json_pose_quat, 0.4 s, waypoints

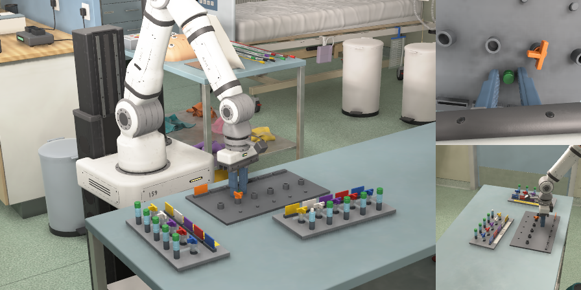R 448 46 881, 0 -1 -100, 12 -99 1, 24. Base. Camera 1713 -1031 1604, -74 59 -34, 63 77 -3
{"arm": {"position": [0.448, 0.046, 0.881], "rotation": [0.003, 0.998, 0.060, 0.002], "gripper": 0.024}, "base": [0.000, 0.000, 0.000]}

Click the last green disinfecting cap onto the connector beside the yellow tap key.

{"arm": {"position": [0.447, 0.046, 0.882], "rotation": [0.003, 0.998, 0.060, 0.003], "gripper": 0.000}}
